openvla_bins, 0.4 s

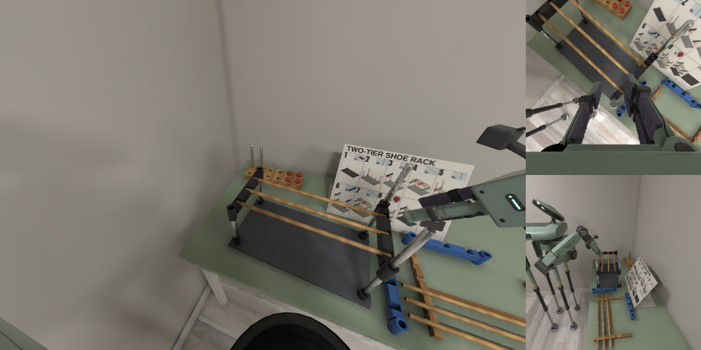R 285 64 305, -16 36 92, 95 -21 25, 36. Base. Camera 625, 0 -77 -64

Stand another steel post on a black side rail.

95 96 186 128 138 136 77 128 128 128
